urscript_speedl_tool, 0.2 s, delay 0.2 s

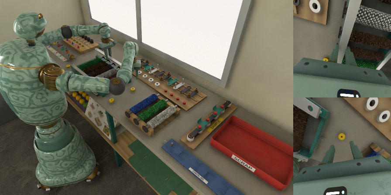R -106 776 1097, -1 100 0, 100 1 -4, 48. L -303 772 1373, 0 100 0, -73 0 -68, 21. Base. Camera 888, -1 66 75, 100 2 0

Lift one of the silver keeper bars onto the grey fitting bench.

speedl(in_tool([0.000, 0.000, 0.000, 0.00, 0.00, 0.00]), a=5) # right
rq_move(144) # right
speedl(in_tool([-0.150, -0.042, 0.000, 0.01, 0.02, 0.84]), a=5) # left
rq_move(255) # left
set_base([0.000, 0.000, 0.00])
